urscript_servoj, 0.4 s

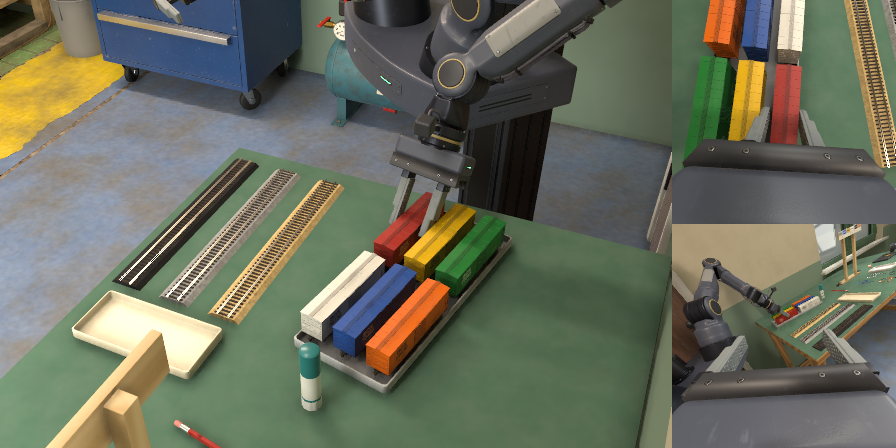R joints 15 46 1 90 54 88 60, 468 -94 218, -18 98 -9, 95 15 -29, 110. L joints 102 41 65 135 46 -39 92, 333 448 46, 48 28 -83, 51 -86 0, 40. Torso joints 520. Camera 804 1246 767, -32 -72 -62, -91 41 -1
servoj([0.2650, 0.8105, 0.0156, 1.5654, 0.9468, 1.5376, 1.0400]) # right
rq_move(0) # right
servoj([1.7760, 0.7097, 1.1276, 2.3551, 0.8037, -0.6868, 1.6077]) # left
rq_move(162) # left
set_torso([0.520])

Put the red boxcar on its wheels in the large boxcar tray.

servoj([1.8395, 0.5469, 1.2203, 2.3650, 0.9621, -0.5791, 1.5659]) # left
